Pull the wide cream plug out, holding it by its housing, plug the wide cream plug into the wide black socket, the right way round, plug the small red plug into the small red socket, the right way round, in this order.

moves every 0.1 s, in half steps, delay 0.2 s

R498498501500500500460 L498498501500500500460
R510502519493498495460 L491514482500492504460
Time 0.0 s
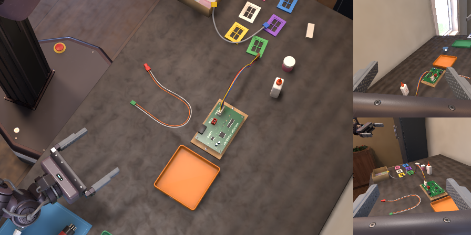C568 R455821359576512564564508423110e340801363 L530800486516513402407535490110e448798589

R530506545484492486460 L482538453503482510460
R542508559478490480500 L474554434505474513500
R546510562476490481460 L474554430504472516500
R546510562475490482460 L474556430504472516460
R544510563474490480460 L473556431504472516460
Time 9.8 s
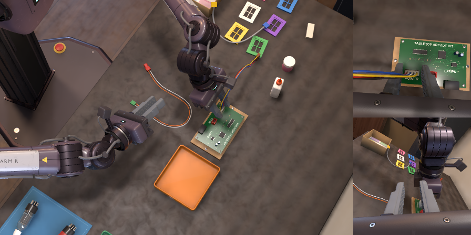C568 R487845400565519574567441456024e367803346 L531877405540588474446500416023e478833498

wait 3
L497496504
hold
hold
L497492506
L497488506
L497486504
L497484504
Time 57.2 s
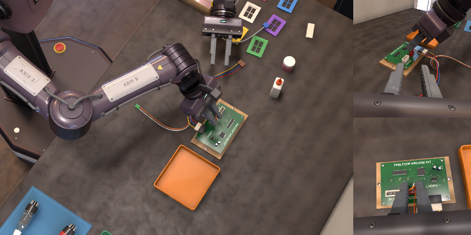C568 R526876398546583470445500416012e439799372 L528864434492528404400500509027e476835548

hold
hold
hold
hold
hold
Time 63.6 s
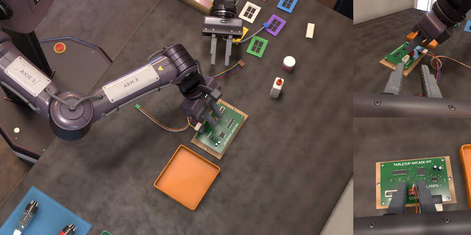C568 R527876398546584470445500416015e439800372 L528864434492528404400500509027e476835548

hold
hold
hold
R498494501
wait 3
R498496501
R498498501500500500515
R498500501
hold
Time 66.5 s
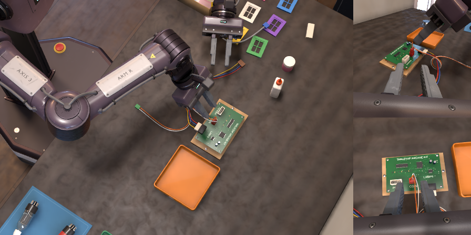C568 R520865402546584470446500416027e438792370 L528864434492528404400500509027e476835548

Re504478507
R496500497
hold
hold
hold
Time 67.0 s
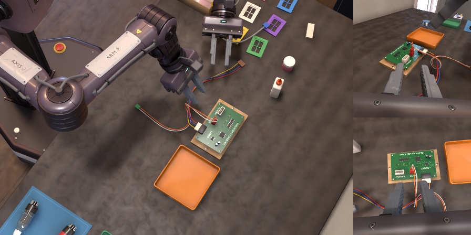C568 R514854406546584470446500416027e438779371 L528864434492528404400500509027e476835548

hold
hold
hold
hold
hold
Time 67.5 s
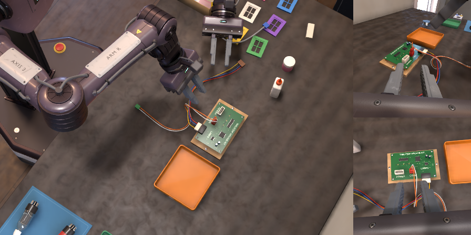C568 R514854406546584470446500416027e438779371 L528864434492528404400500509027e476835548

hold
hold
hold
hold
hold
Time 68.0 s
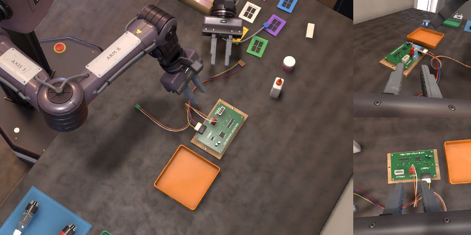C568 R514854406546584470446500416027e438779371 L528864434492528404400500509027e476835548

done
